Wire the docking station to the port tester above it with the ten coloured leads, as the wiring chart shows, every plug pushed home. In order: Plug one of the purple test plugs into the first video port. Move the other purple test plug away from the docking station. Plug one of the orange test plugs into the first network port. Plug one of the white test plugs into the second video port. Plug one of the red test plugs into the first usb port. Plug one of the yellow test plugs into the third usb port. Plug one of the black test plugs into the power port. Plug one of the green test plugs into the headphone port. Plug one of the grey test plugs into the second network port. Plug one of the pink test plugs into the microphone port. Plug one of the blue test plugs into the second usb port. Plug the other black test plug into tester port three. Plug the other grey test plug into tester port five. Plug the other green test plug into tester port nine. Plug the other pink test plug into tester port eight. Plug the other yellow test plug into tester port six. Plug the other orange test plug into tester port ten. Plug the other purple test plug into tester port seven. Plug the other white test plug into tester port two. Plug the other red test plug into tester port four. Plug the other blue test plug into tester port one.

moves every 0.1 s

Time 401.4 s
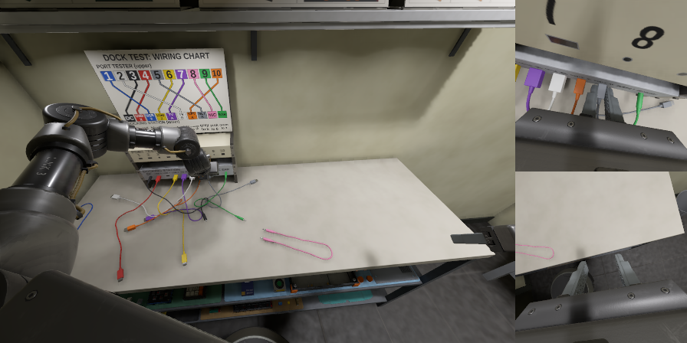C543 R626604302498590544600500505050e656534219 L446643397494583555600500510014e400552340

L500500503501499500500
L500500500
L500500498500500500500
hold
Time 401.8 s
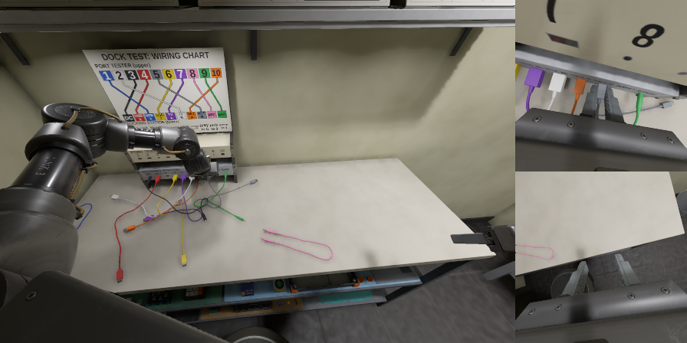C543 R626604301498590543600500505050e656534218 L446643396494583555599500510014e400552339

L501500498
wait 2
L501500499500500500510
L500500500500500500509
hold
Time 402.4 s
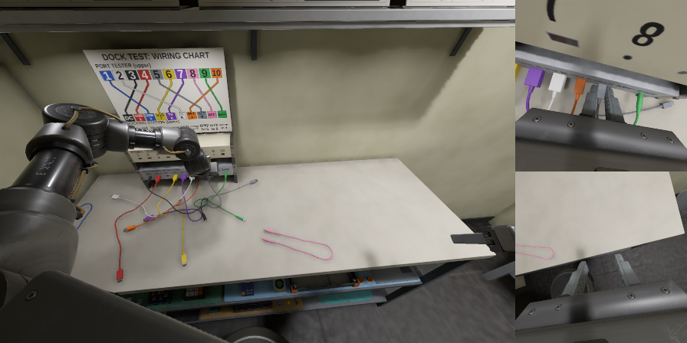C543 R626604301498590543600500505050e656534218 L446643397494583556599500510022e400552339

hold
L500498498
L501495495
L501490489
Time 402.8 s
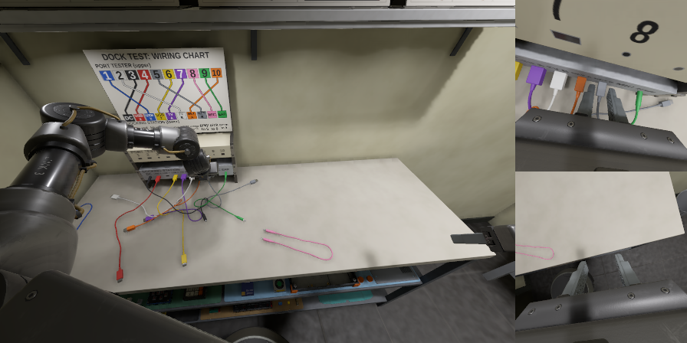C543 R626604301498590543600500505050e656534218 L446641395494583555599500510023e400552339

L501485483
L502481476
L504479471
L509480466500498500500e509482503
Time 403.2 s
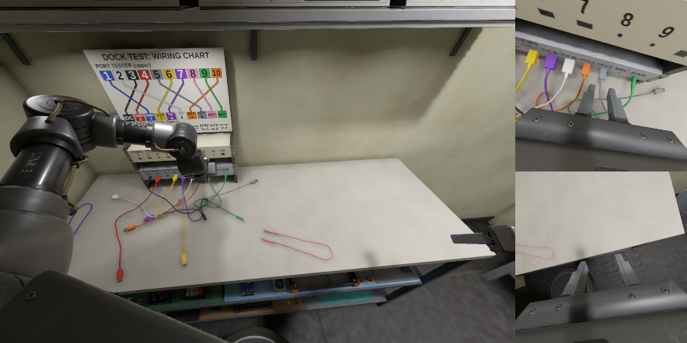C543 R626604301498590543600500505050e656534218 L448633384494583556599500511023e398547338

L516484464500495500517e527480510
L528491464499490501500e558476519
L539499465499486501540e587469521
L549505467499483501500e611467515
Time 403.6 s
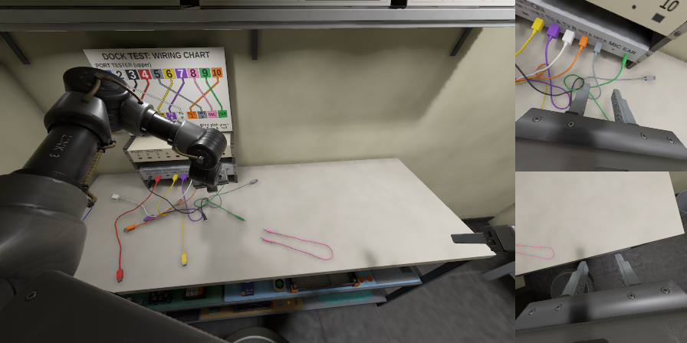C543 R626604301498590543600500505050e656533218 L460630369486583554597499525047e419537344

L554508467499480501532e620473502
L555509468499479501500e613485490
L554512468499480500500e597499482
L554515468499480500500e585507477
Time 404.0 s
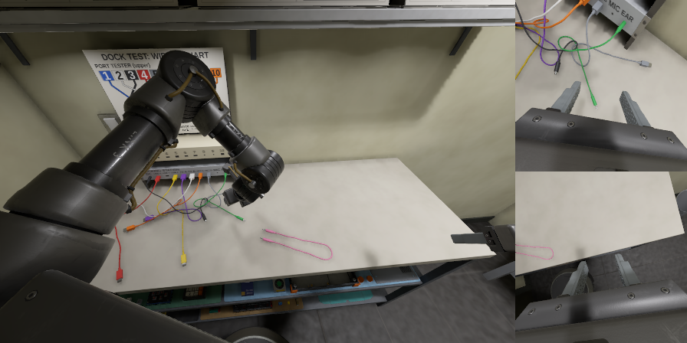C543 R625604301498590543600500505050e655534219 L483635356471583547585500552072e464530341

L552518468500481500500e573516475
L552519469500481500500e561523475
L550519471499482499500
L543519475499485499500
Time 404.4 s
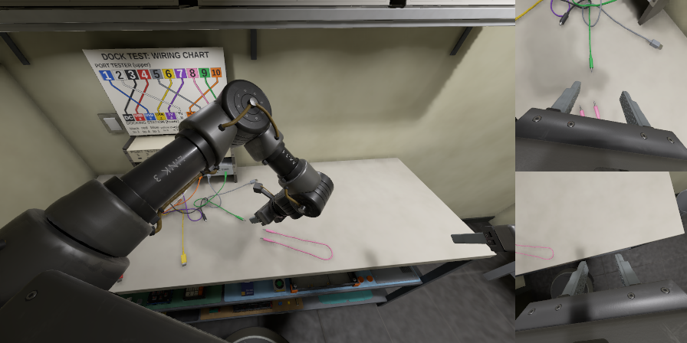C543 R626604301498590543600500505050e655534218 L504643344460584537568500573072e490539331

L532519481500489500500
L518518489500494500500
L508515495500497499500
L502509499
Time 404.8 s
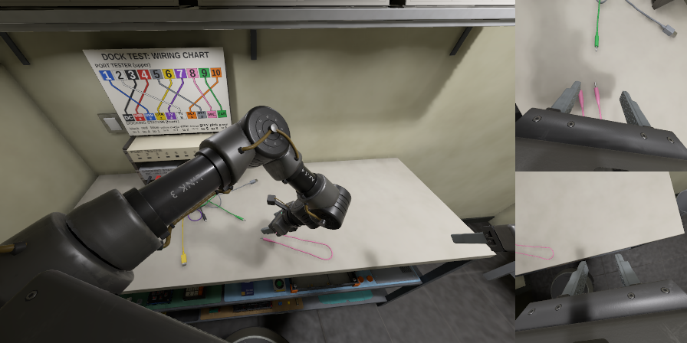C543 R626604301498590543600500505050e656534218 L511650339457584533561500579072e499548325

L500504500
hold
hold
L500500500
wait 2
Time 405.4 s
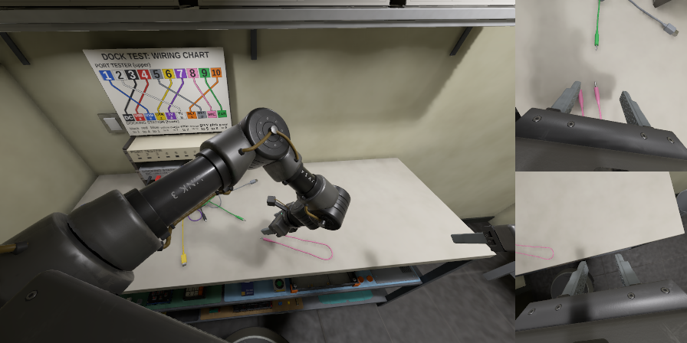C543 R626604301498590543600500505050e656534218 L511650339457584533562500579072e500549325

L500502500500501500460
L500505499500502500460
L499509499500504500461
L499512498500505500500
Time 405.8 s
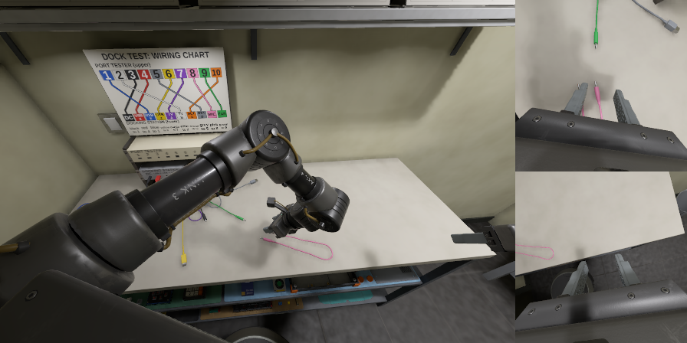C543 R626604301498590543600500505050e656534218 L511652339458584535564500577040e500551325

L498514498501505500500
L498514499501505500500
L499513500
L500511500
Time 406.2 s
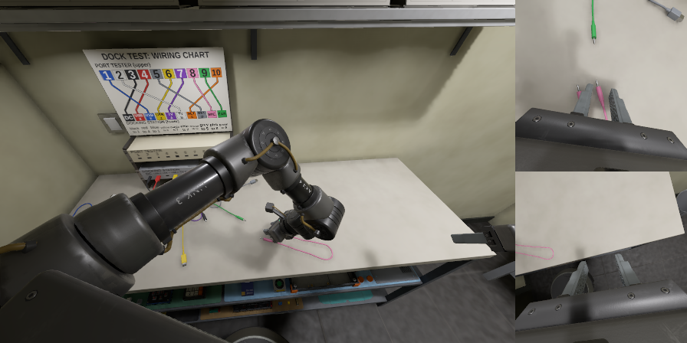C543 R626604301498590543600500505050e656534218 L511658339460584538569500573030e500555324

L500509500
L500506500
hold
hold
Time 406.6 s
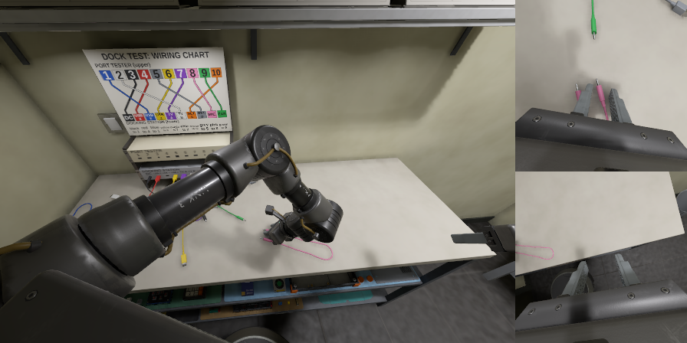C543 R626604301498590543600500505050e656534218 L511661339461584538569500572030e501557324

L499500500500501500470
hold
hold
L500499500
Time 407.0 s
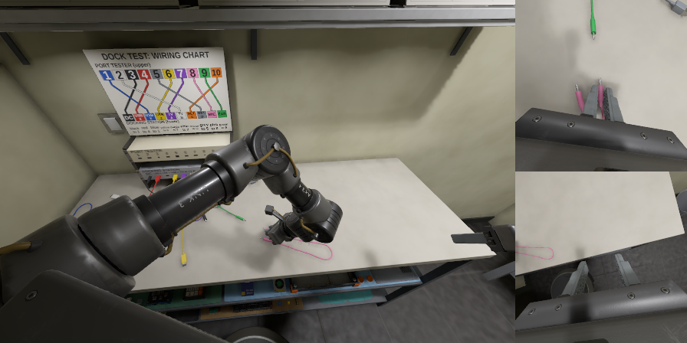C543 R626604301498590543600500505050e656534218 L511661339461584538570500572009e501557324

hold
hold
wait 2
L500496500
L500491500
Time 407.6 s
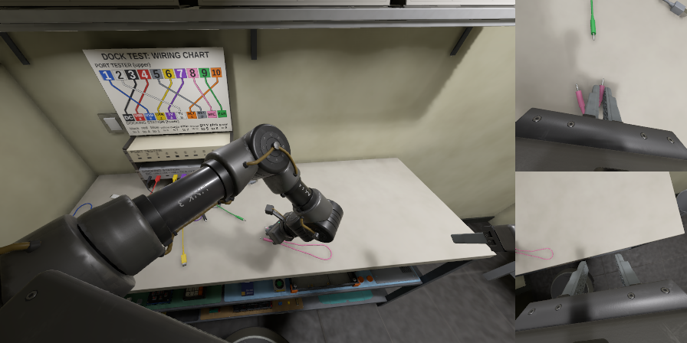C543 R626604301498590543600500505050e656534218 L511660339461584538570500572008e501557324

L500482500e500482501
L499475500
L496470502500501500500
L490469506500503500500
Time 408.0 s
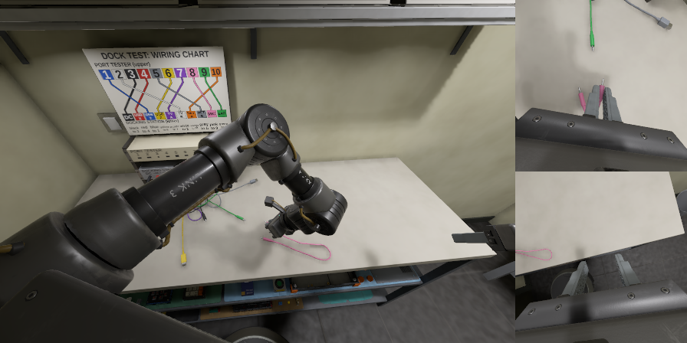C543 R626603301498590544600500505050e655533218 L510648339462584539570499571008e499547325

L480473514499507501500
L470478522499510501500
L461482528500514500500
L456483532500517500500e453473522
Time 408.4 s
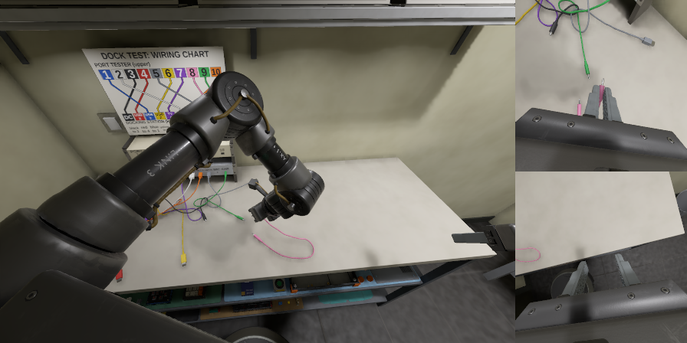C543 R626603301498590543600500505050e655533218 L497639349468584545581500558008e487536332

L453483533500518500500e446472521
L452483534500517500500e439475519
L452487534500518500500e425488520
L453491534500518500500e409502520
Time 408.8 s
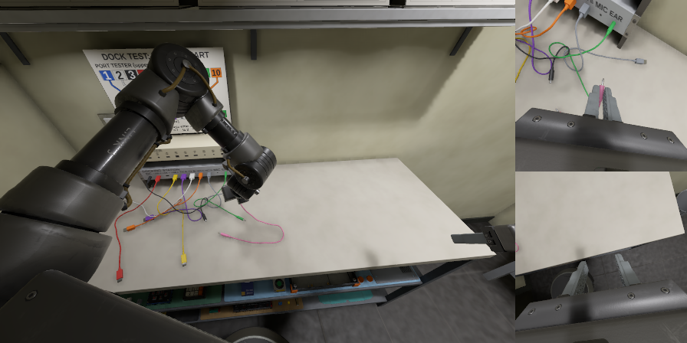C543 R626604301498590543600500505050e655534219 L477634363481584551594500535008e461528341

L452499534500518500500e398519515
L454506534500517500500e396529505
L461510534501515499500e407538496
L470512533501511499500e429535491
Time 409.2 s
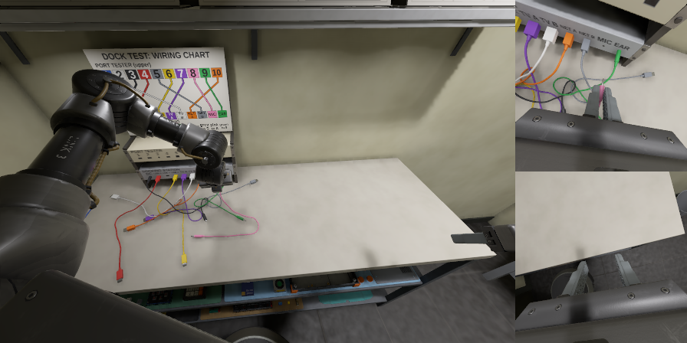C543 R626604301498590543600500505050e656534218 L460636377493584554599500513008e421538344

L481514530501507500500e458526492
L491513527
L498510521
L500507515
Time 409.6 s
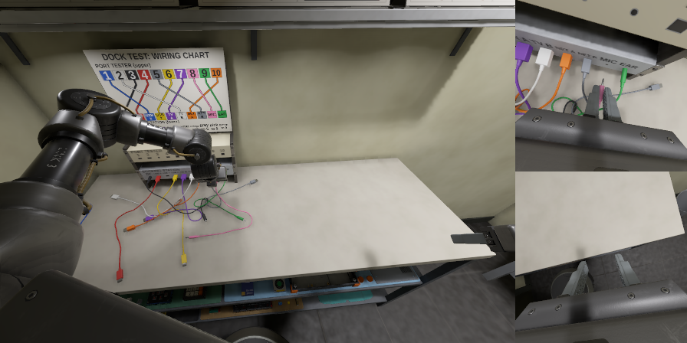C543 R626604301498590543600500505050e656534218 L456641388495584554600500509008e409547342

L500504508500501500500
hold
hold
hold
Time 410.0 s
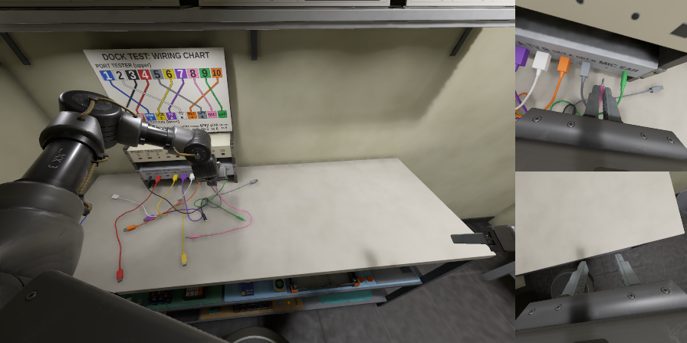C543 R626604301498590543600500505050e656534218 L456642389495584554600500508008e409547343

hold
hold
hold
L500500503
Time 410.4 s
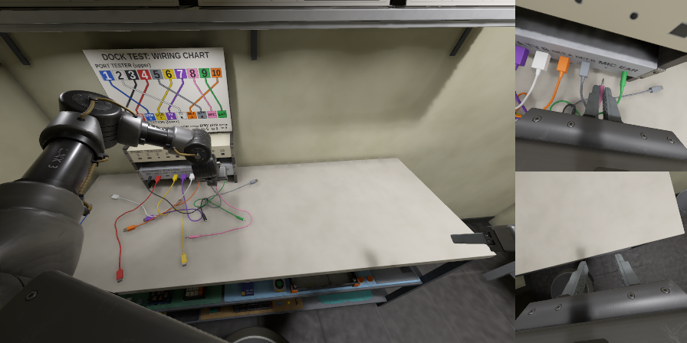C543 R626604301498590543600500505050e656534218 L456642389495584554600500508008e409547342

L500499507
L499499511
L499500514
L499500515501500500500
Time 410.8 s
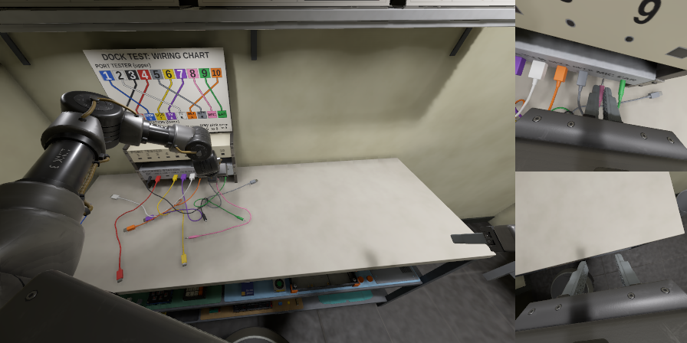C543 R626604301498590543600500505050e656534218 L456642394495584554600500508008e409548343

L499500514
L499499512502500500500
L499499513
L499499512
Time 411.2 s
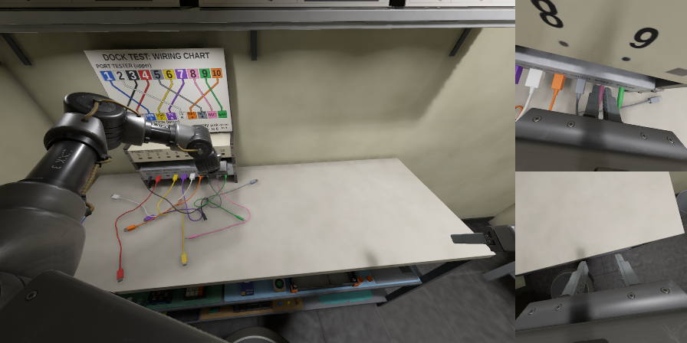C543 R626604302498590544600500505050e656534219 L455642398495584554600500508008e410549344

L499499512
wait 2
L500500506
L500500503
L500500501501500499500
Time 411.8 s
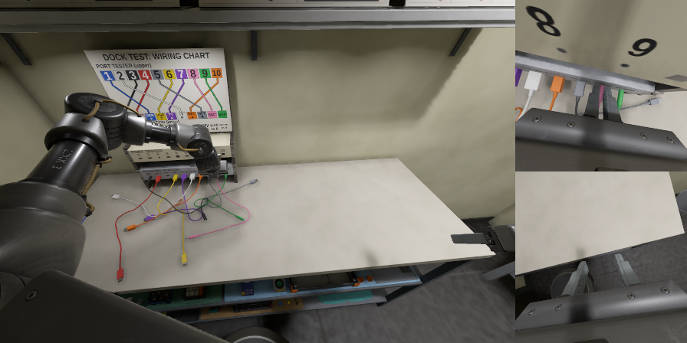C543 R626604301498590544600500505050e656534219 L455642398495583555600500508008e410549343

L500500499500500499500
hold
hold
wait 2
L501500498
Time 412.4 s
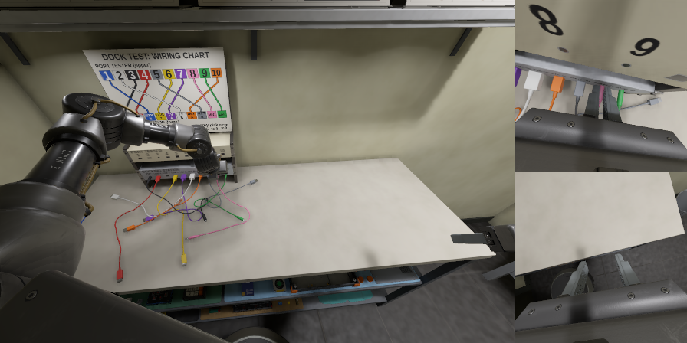C543 R626604301498590543600500505050e656534218 L455642398496583555600500508008e410549343

hold
hold
hold
L500500499500500500510
L500500500
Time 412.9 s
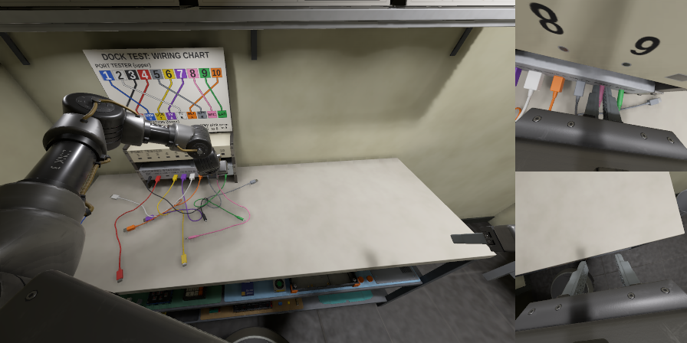C543 R626604301498590543600500505050e656534218 L455642398496583555600500508008e410549343

hold
L500499500
L500497498
L501495494
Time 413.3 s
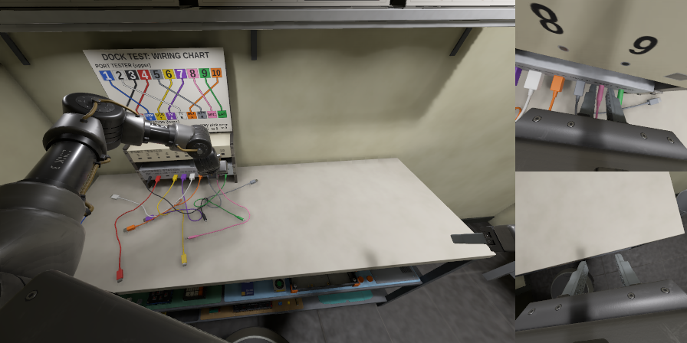C543 R626604301498590543600500505050e656534218 L455642398496583555600500508018e410548343

L501490488
L501485482
L502479475e496482497
L501477468e497480497
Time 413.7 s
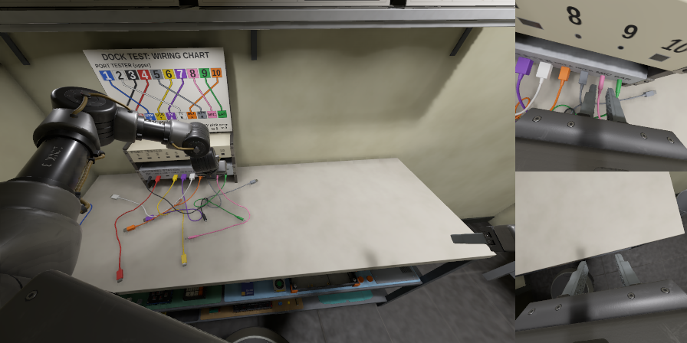C543 R626604301498590543600500505050e656534218 L456636390496583555600499508018e408544342

L494479464e490482494
L483484462499499500500e482486491
L468491463498499500500
L454499465497499500512
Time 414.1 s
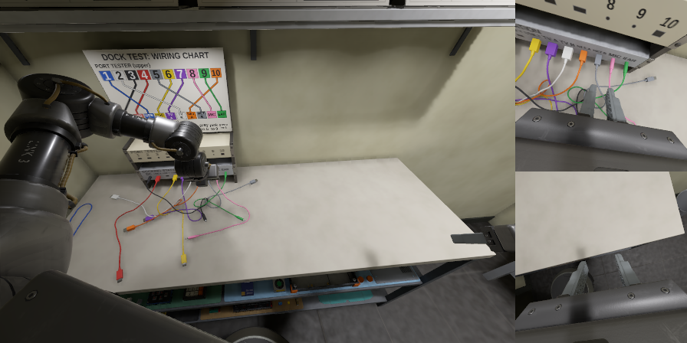C543 R625604301498590543600500505050e655534218 L449629375496584555600499509018e400538338

L443505466496499500500
L439507466496499500526
L438507467496499500500
L439507467496499500507e434527436
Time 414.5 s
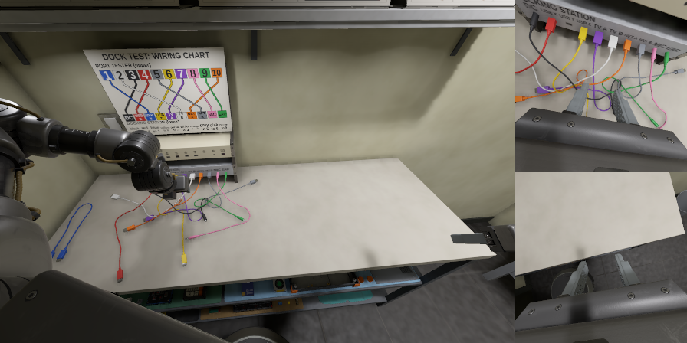C543 R626604301498590543600500505050e656534218 L425631361495586550599500510044e374543321

L439507467497499500500
L438506468497499500500
L438506468497499500500
L438507467496499499500
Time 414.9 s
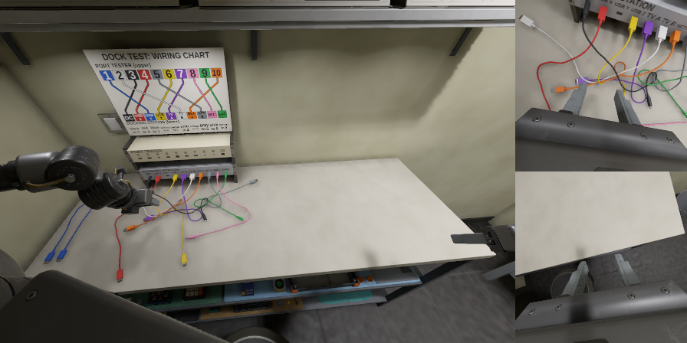C543 R626604301498590543600500505050e656534218 L399634348495589546599500511050e351554289

L438508467496499499500e478525415
L438509468497499500500e488525421
L439510468497499500500e495522428
L439511467497499500500e501516437
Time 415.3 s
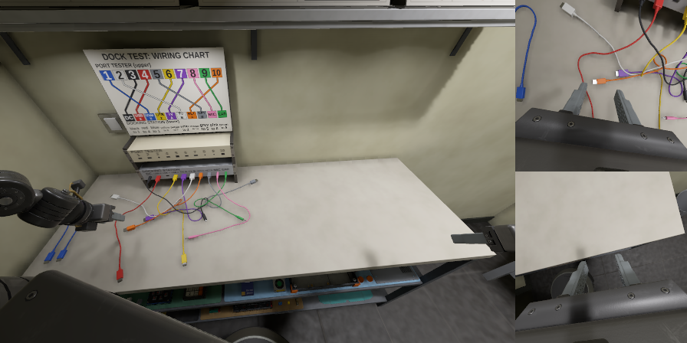C543 R626604301498590543600500505050e656534218 L373637335495591541599499513050e344564255

L439511468497499500500e504512446
L439511468497499500500e506508457
L440511468497499500500e506504467
L442511470497499500500e505501474
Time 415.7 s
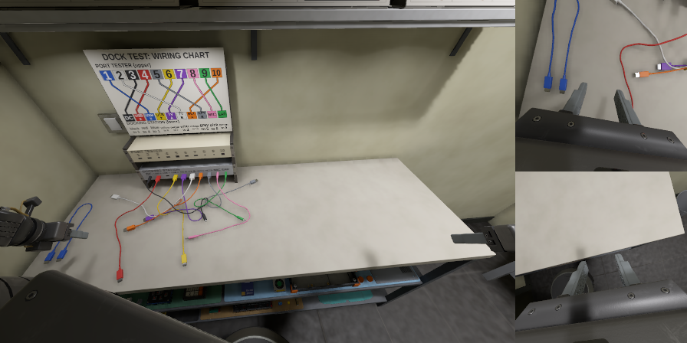C543 R626604301498590544600500505050e656534218 L348642322496593537599499514050e346568236

L451513474497499501500e503500485
L463515480498499501500e502501492
L477516488
L488514494499499500500
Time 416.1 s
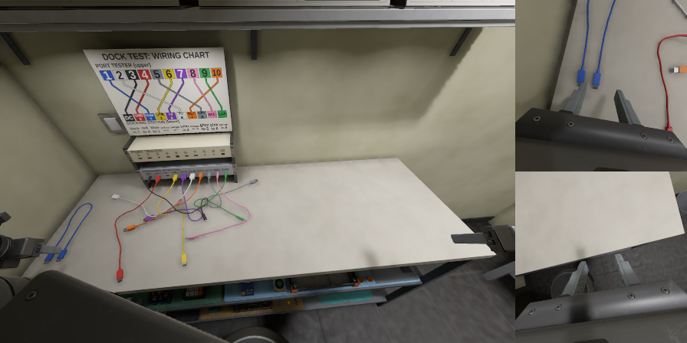C543 R626604301498590544600500505050e656534218 L331648313495594535599500515050e347568231

L495509498
L499504500
hold
hold
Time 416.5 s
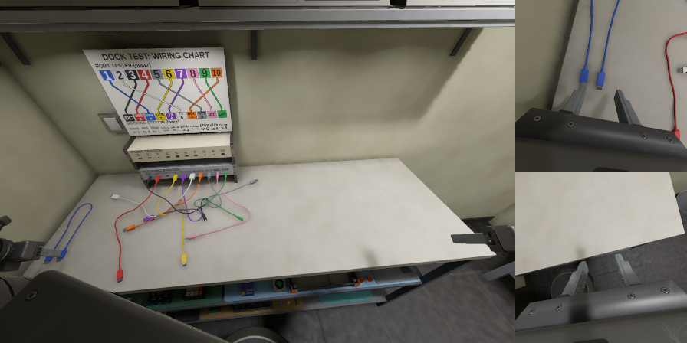C543 R626604301498590543600500505050e656534218 L330651312495594534599500515050e347569232

L500500500
hold
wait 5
L500504501500500500475
L500509502500499500500
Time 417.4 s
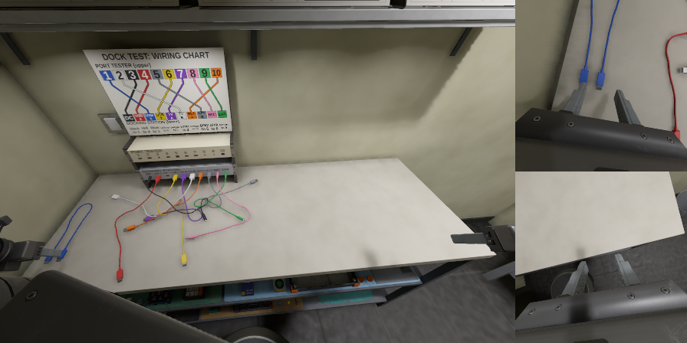C543 R626604301498590543600500505050e656534218 L330651313495594534599500515046e347569232

L499515502500498500500
L499518502500497500500
L499518500e502512502
L500515500e502511501
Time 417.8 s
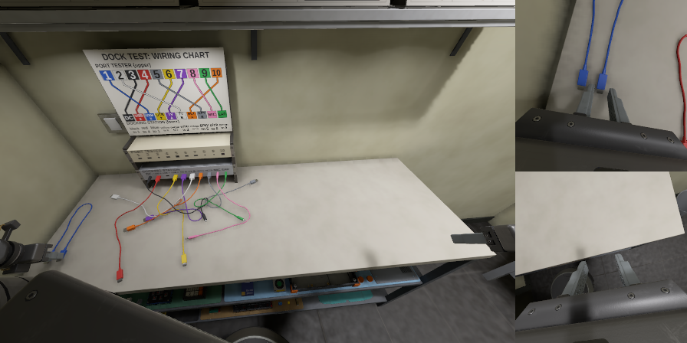C543 R626604301498590543600500505050e656534218 L330658313494594533598500518025e348572234

L500510500
L500506500500500501500
hold
hold
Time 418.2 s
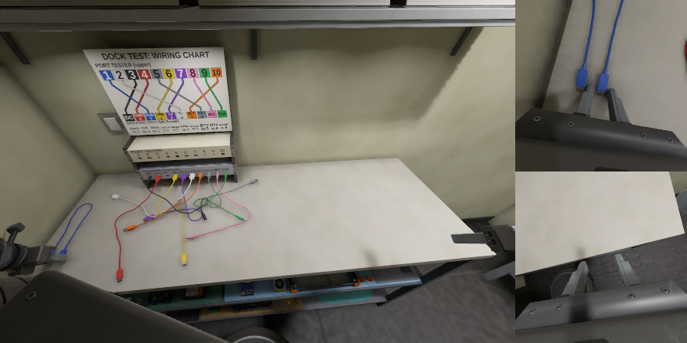C543 R626604301498590543600500505050e656534218 L330661313493594534598500519025e348574234

hold
L500500499500500500475
hold
L500500500
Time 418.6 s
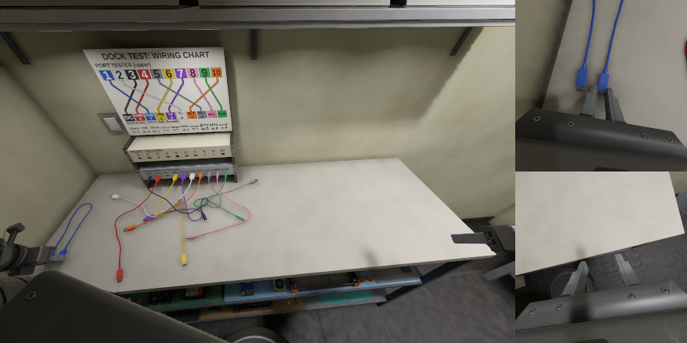C543 R626604301498590543600500505050e656534218 L330661313493594534598500519015e348574234

hold
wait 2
L500496500
L501491500500499500500
L503485501500497500500
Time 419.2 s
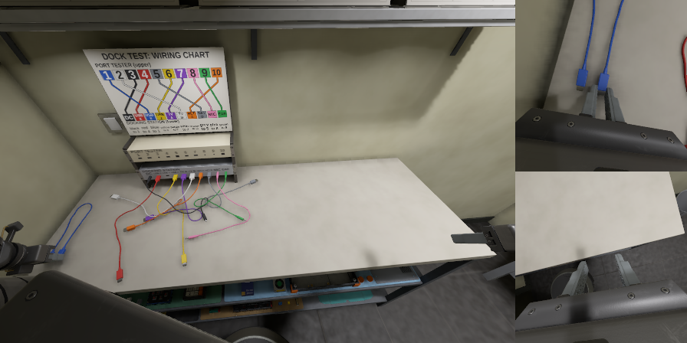C543 R626604301498590543600500505050e656534218 L330659313493594533598500520015e348573234

L506481502500493500500
L513481504500486500500
L521485506500478500500e500503503
L529492508500469500500
